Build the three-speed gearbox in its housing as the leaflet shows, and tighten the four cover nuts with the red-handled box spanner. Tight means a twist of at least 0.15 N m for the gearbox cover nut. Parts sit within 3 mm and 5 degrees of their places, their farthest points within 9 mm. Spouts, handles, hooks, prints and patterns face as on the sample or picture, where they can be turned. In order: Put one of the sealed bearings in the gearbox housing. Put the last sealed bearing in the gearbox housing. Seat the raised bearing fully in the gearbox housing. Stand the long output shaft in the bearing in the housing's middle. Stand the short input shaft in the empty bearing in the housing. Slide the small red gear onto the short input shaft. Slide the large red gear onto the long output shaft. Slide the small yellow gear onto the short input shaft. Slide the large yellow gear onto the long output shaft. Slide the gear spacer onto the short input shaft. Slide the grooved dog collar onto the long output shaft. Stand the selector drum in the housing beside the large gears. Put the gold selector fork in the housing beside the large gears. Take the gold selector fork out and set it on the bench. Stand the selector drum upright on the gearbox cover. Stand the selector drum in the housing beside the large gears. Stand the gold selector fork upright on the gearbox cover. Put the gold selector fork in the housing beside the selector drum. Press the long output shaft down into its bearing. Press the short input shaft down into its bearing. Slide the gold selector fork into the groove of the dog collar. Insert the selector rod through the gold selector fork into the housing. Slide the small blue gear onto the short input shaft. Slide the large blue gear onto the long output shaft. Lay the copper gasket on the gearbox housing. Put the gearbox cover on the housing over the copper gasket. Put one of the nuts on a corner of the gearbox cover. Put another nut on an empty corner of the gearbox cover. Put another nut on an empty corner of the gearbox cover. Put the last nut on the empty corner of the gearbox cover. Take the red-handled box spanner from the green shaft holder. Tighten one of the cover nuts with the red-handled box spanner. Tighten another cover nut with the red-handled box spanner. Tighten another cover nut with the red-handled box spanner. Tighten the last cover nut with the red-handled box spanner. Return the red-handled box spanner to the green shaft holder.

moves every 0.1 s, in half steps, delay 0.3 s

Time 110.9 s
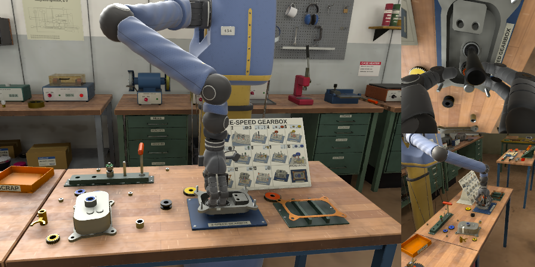C518 R515625462501600500522500402047t500465661i515534664m485533664e433489514

R502492499m500507502
R502476499m500508502
R502446499t500499500i500503501m500508502
R502412503t500499501i500500501m500502500e490452499
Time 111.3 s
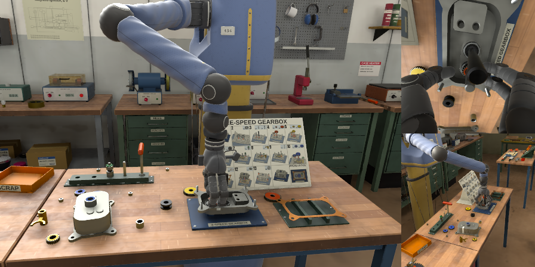C518 R515625462501600500522500402051t500462663i515537665m485535665e432489514

R510396501501488502500i500499500m500498499e496438498
R523396495501468502500m500497499e515434490
R547420496501448502500
R582444497501432502500
